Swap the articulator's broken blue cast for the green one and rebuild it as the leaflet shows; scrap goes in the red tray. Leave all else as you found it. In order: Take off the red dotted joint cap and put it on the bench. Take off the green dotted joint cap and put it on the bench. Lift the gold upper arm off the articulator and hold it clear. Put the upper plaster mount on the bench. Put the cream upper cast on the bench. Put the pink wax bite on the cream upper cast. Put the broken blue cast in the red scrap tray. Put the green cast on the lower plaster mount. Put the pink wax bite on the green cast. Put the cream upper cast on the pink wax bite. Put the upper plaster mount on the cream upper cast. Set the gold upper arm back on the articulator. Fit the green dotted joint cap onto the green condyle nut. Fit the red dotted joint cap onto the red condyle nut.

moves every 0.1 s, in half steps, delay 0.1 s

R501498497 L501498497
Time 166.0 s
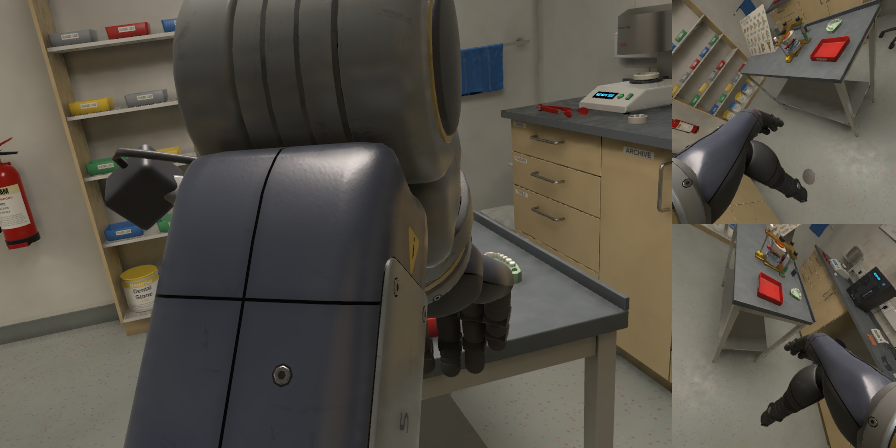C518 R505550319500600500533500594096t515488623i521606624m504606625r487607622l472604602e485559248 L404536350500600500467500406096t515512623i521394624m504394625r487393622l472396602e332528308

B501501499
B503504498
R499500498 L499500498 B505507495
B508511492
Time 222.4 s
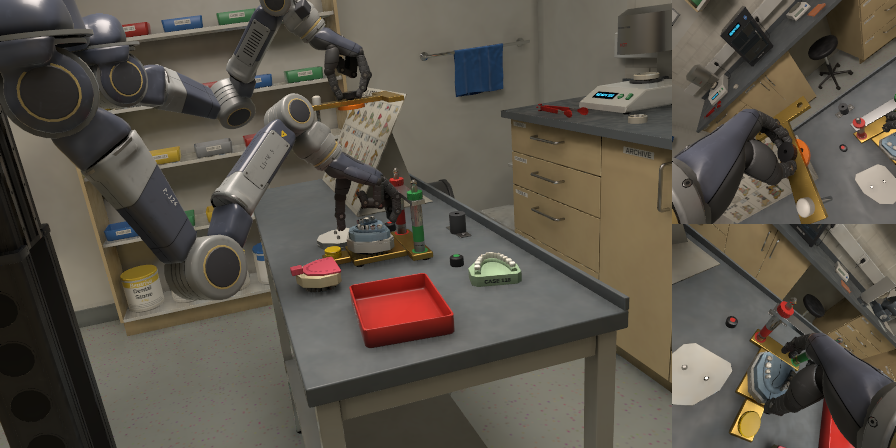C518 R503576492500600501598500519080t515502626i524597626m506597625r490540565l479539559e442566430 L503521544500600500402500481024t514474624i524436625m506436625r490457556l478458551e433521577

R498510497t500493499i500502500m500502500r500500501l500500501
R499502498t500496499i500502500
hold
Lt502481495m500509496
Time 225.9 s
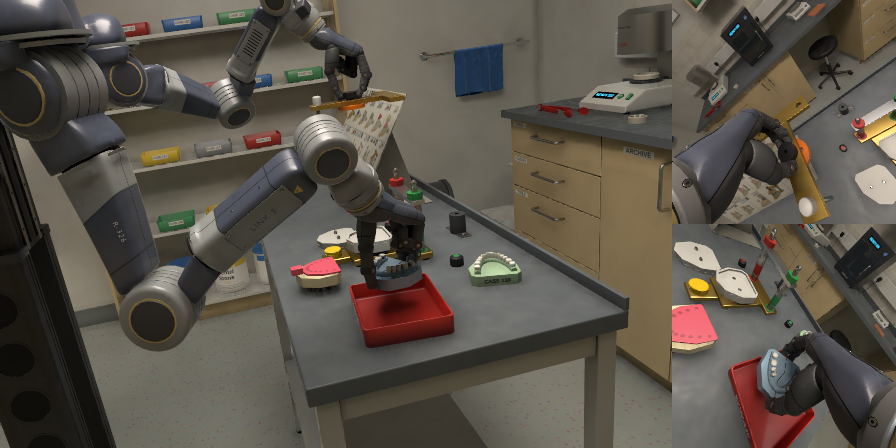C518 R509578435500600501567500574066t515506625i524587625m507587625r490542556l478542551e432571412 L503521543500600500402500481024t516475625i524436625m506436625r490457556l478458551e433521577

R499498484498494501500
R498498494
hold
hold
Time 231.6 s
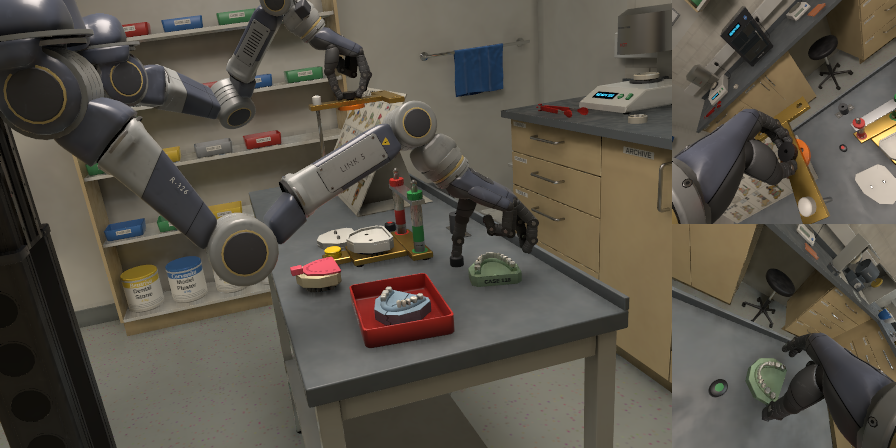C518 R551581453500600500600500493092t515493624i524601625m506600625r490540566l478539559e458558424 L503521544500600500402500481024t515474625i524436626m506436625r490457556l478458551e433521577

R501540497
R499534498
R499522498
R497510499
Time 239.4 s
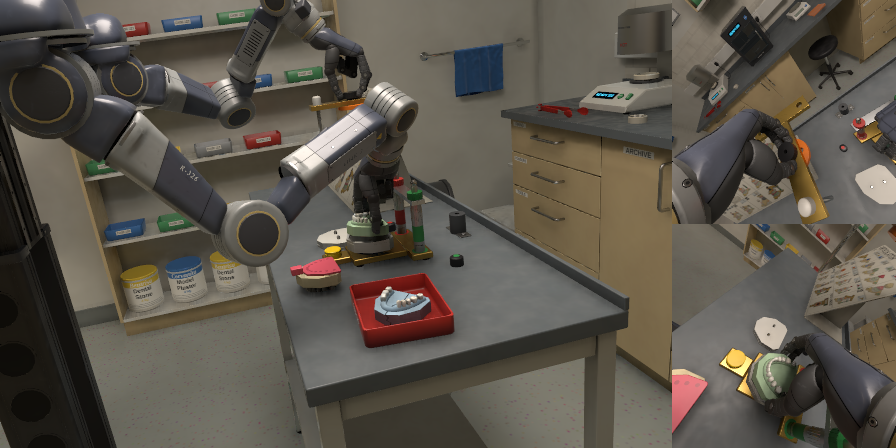C518 R505577493493600493479505598072t516503625i523590625m506590625r490543556l478542551e460555430 L503521544500600500402500481023t515475625i524436625m506436625r490457556l478458551e433521577

R501502502
R501500502501500497500
R500500500502500496500
R497502499506500494500t499522499m501489499
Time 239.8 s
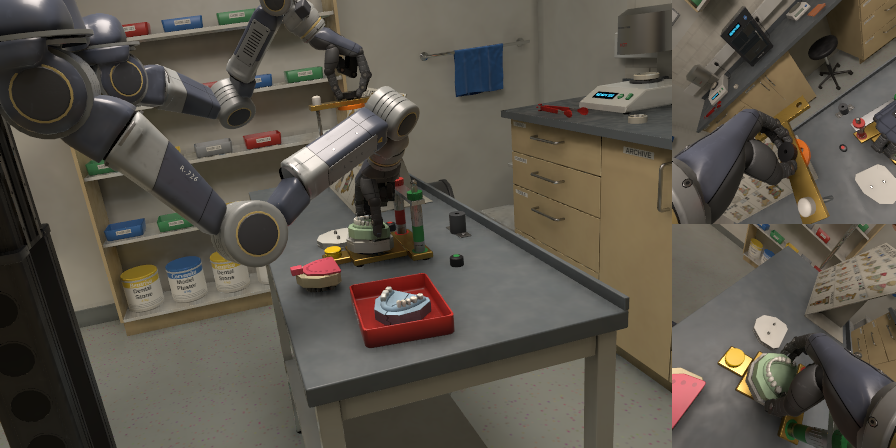C518 R505578493494600493479505598072t516503625i523590625m506590625r490543556l478542551e460555430 L503521544500600500402500481023t515475625i524436625m506436625r490457556l478458551e433521577

R495502496509500492500
R496502493508500495500
R496502493505500497500
hold
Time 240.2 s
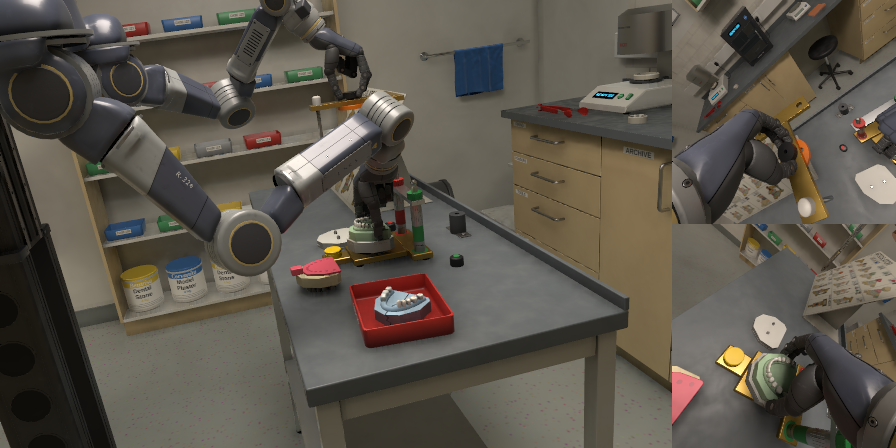C518 R505579493499600498479501598072t514503624i524590625m507591625r490543556l478542551e457557429 L503521544500600500402500481023t515475625i524436625m506436625r490457556l478458551e433521577

Rt502522499m499489499
hold
hold
Rt501511500i499494500m500495499
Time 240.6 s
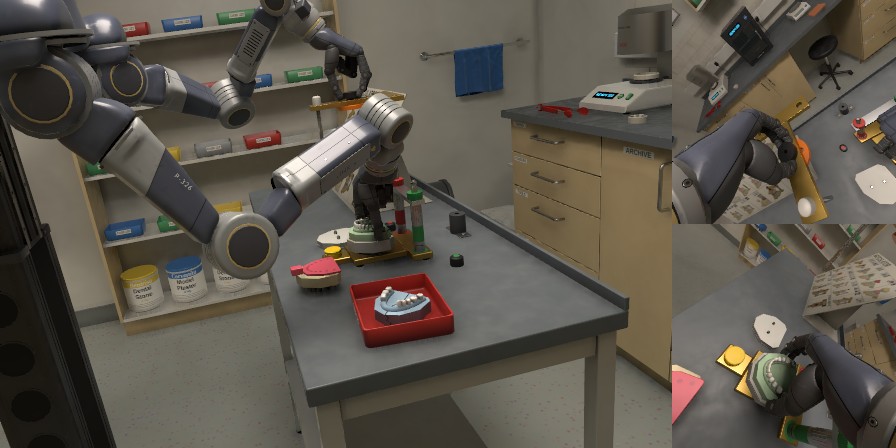C518 R505579493499600499479501598072t514503624i524590625m507591625r490543556l478542551e457558429 L503521544500600500402500481023t515475625i524436625m506436625r490457556l478458551e433521577

Rt499500500i501500500m501500500
R498496497t499499500i500501500m500501500
R498492497t499498500i500503500m500503500
R498482497t500497500i500504500m500503500
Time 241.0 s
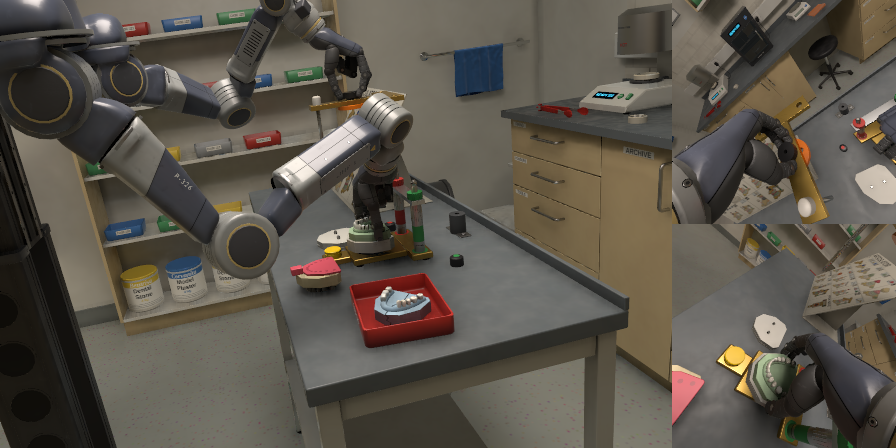C518 R505579493499600499479501598076t514501624i524592625m507592625r490543556l478542551e457558429 L503521544500600500402500481023t515475625i524436625m506436625r490457556l478458551e433521577

R496472498t500493500i500508500m500508500r500499502l500499501
R490458492502504499500t501493500i500508500m500508500r500497503l501497503
R484450482500508500500t501495500i500505500r500498506l500499504
R483464480500520500500r500499504l501499503
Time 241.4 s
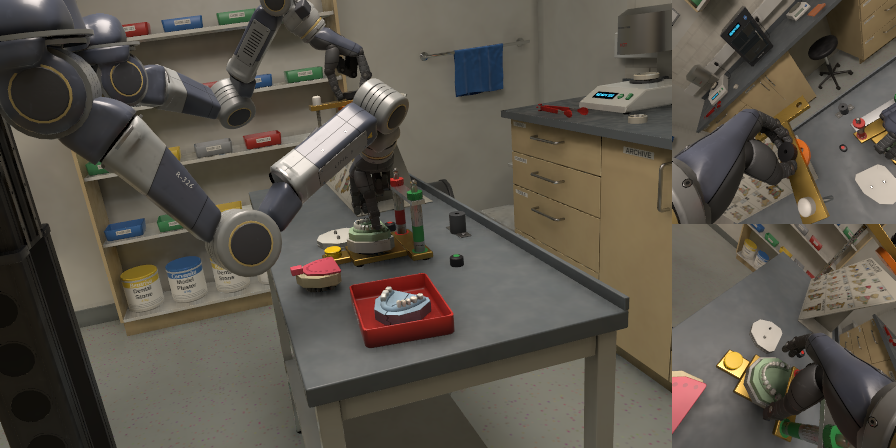C518 R504572492500600500482500598092t514493624i524601625m507601625r490540558l478540553e458557429 L503521544500600500402500481023t515475625i524436625m506436625r490457556l478458551e433521577

R482482483500532500500r500500503l501500506
R481492481500536500500r500500502
R480494480500536500500r500500502
R479498478500536500500m499500500r500500502
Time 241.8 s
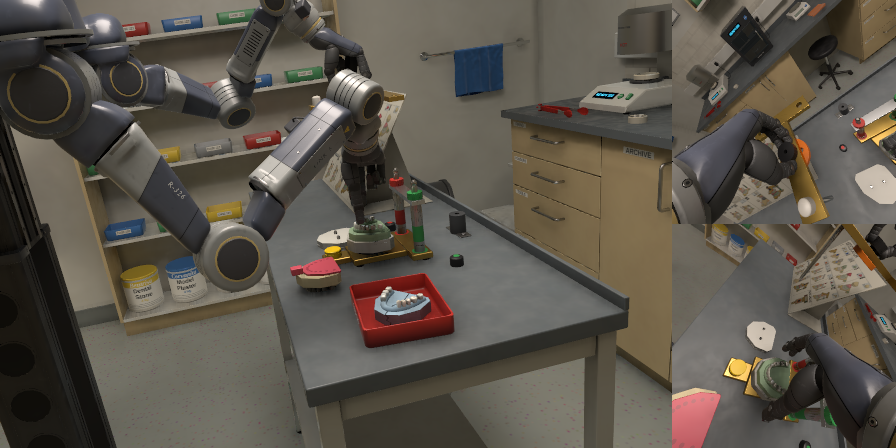C518 R500568488500600499505501600094t515492624i524602625m507602625r490540563l479539559e453561427 L503521544500600500402500481023t515475625i524436625m506436625r490457556l478458551e433521577

R478500476500536500500r500500502
R477500475500536500500r500500502
R477500475500536500500
R475502476500536500500
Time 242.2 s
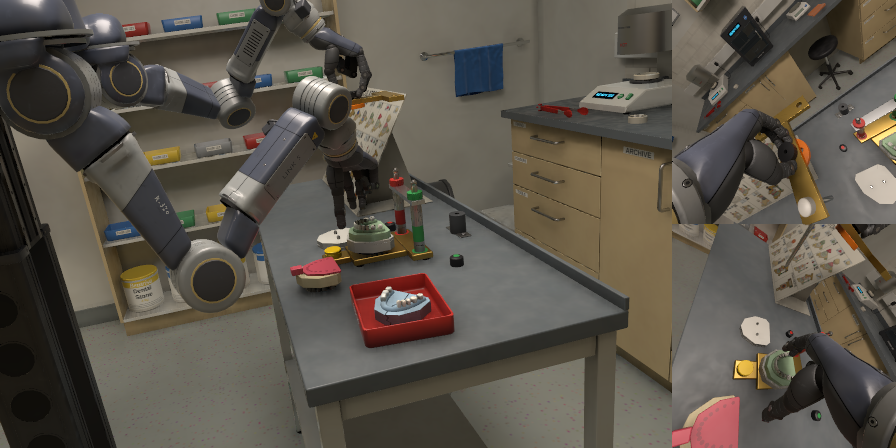C518 R495568483499600500532500595094t515492624i524602625m506602625r490540565l479539559e444566424 L503521544500600500402500481023t515475625i524436625m506436625r490457556l478458551e433521577

R475502476500536500500
R475502476499536498500
R475502476499534498500
R475502476500534500500
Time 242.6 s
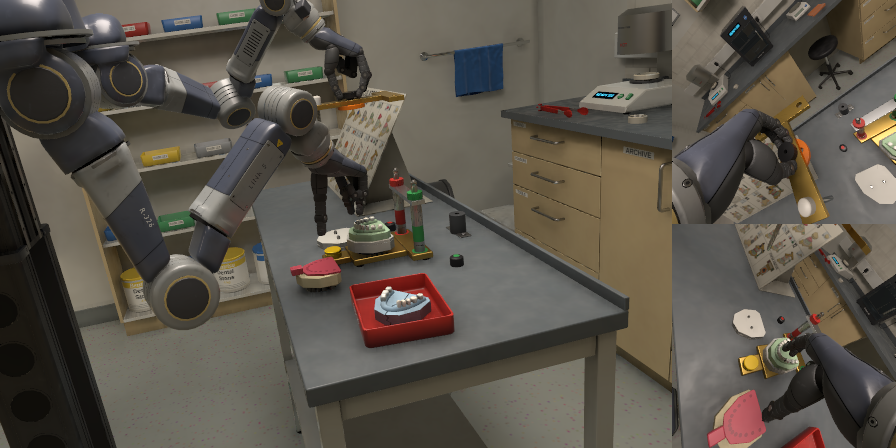C518 R490569478500600500557500582094t515492624i524602625m506602625r490540566l479540559e435570422 L503521544500600500402500481023t515475625i524436625m506436625r490457556l478458551e433521577

R477502475500536500500
R477502475500536500500
R475500476500536500500
R476502477500536500500
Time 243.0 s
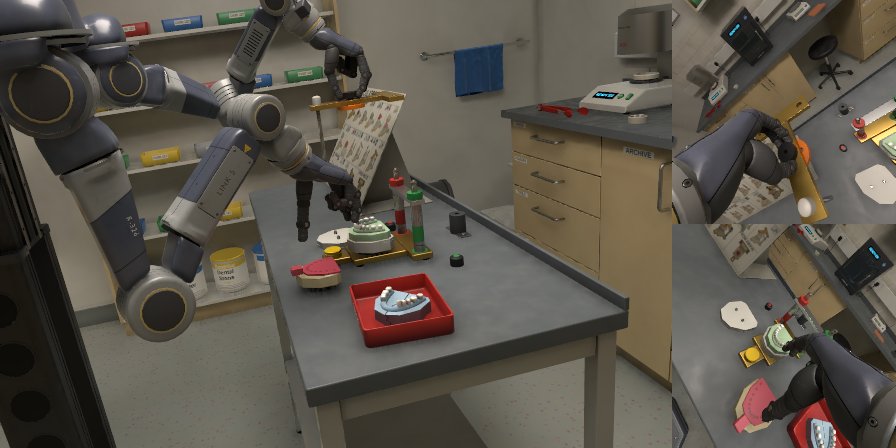C518 R485569473500600500578500563094t515492624i524602625m506602625r490540566l479540559e426572420 L503521544500600500402500481023t515475625i524436625m506436625r490457556l478458551e433521577

R479502478498536501500
R480504480498536501500
R481506481500536500500
R482506483500532500500
